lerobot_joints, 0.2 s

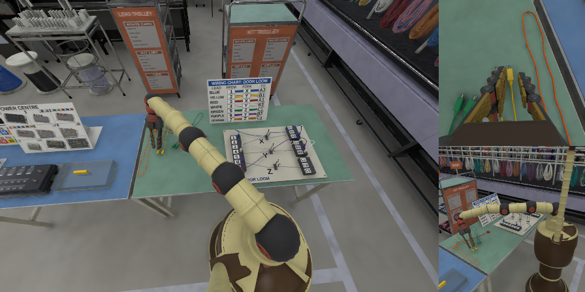R joints -27 83 0 22 25 98 -134, 659 447 52, -52 20 -83, 35 94 0, 22. Torso joints 277. Base. Head -13 57. Camera 50 182 894, 52 -12 -84, -22 -98 1
{"j1.pos": -26.8, "j2.pos": 83.2, "j3.pos": 0.3, "j4.pos": 21.7, "j5.pos": 24.7, "j6.pos": 97.9, "j7.pos": -134.3, "grip.pos": 16, "t1.pos": 276.8, "forward.pos": 0.0, "left.pos": 0.0, "turn_left.pos": 0.0, "pan.pos": -12.5, "tilt.pos": 57.2}

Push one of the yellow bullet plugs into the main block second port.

{"j1.pos": -26.5, "j2.pos": 77.6, "j3.pos": 5.1, "j4.pos": 26.9, "j5.pos": 25.5, "j6.pos": 93.0, "j7.pos": -133.8, "grip.pos": 16, "t1.pos": 276.9, "forward.pos": 0.0, "left.pos": 0.0, "turn_left.pos": 0.0, "pan.pos": -12.6, "tilt.pos": 57.2}
